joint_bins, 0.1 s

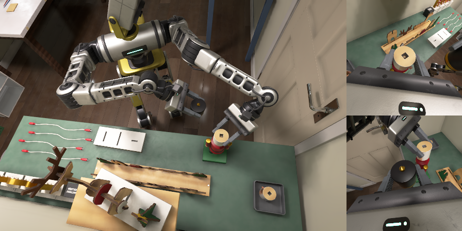R joints 109 9 -89 88 83 -43 32, 490 177 293, 43 71 -55, 85 -52 0, 56. L joints 116 -3 126 52 99 101 71, 610 222 251, 23 -77 -60, -96 -29 -1, 50. Torso joints 326. Base. Camera 791 57 941, -42 3 -91, 28 96 -10

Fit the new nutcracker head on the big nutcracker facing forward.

128 128 128 128 128 128 128 97 126 128 129 130 129 127 125 83 128 128 128 128
